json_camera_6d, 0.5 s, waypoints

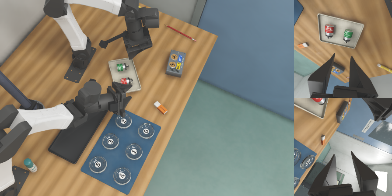R -68 -24 1150, 88 -17 45, 6 -89 -45, 46. L -74 -184 1256, 10 48 87, -27 -83 49, 46. Camera 1147, 9 -47 -88
{"right": {"position": [-0.068, -0.024, 1.150], "rotation": [-0.471, -0.426, 0.772, 0.062, -0.889, -0.453], "gripper": 0.046}, "left": {"position": [-0.074, -0.184, 1.256], "rotation": [-0.959, 0.282, -0.042, -0.265, -0.830, 0.491], "gripper": 0.046}}

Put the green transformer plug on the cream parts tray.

{"right": {"position": [-0.067, -0.024, 1.150], "rotation": [-0.476, -0.421, 0.772, 0.060, -0.891, -0.449], "gripper": 0.046}, "left": {"position": [-0.072, -0.186, 1.251], "rotation": [-0.956, 0.294, -0.020, -0.265, -0.826, 0.498], "gripper": 0.045}}
